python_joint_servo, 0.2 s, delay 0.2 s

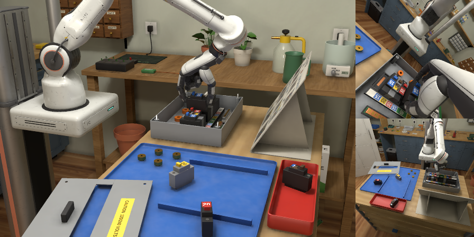R joints -13 34 86 -22 115 148, 518 166 119, 1 18 -98, -100 1 0, 46, tips 22 21 177, 22 111 178, 9 64 89, -14 61 79, -31 59 72. Torso joints 578. Base. Camera 950 -1203 599, -32 87 -36, 94 34 -2
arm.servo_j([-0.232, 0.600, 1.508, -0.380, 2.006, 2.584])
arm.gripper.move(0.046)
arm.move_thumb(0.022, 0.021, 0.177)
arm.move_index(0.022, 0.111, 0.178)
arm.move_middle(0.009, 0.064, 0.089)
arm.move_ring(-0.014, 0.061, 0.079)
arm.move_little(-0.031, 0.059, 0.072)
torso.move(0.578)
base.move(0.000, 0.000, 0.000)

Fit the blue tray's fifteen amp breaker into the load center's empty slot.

arm.servo_j([-0.209, 0.595, 1.526, -0.353, 1.992, 2.546])
arm.gripper.move(0.031)
arm.move_thumb(0.024, 0.057, 0.170)
arm.move_index(0.026, 0.074, 0.170)
